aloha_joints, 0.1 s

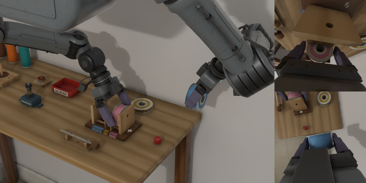R joints 21 34 -33 81 -73 -21 9, 430 -172 152, 0 50 -87, 100 1 0, 81. L joints 7 24 -40 81 -52 -31 -1, 330 59 56, 0 -50 -87, 100 0 1, 94. Torso joints 678. Base. Camera -690 -705 909, 71 48 -51, 55 -83 -2
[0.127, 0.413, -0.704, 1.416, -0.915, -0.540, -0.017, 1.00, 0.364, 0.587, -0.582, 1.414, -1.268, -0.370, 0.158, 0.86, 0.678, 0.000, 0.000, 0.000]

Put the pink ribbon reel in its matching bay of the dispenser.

[0.123, 0.425, -0.693, 1.461, -0.944, -0.557, 0.020, 1.00, 0.364, 0.587, -0.582, 1.414, -1.268, -0.370, 0.158, 0.80, 0.678, 0.000, 0.000, 0.000]
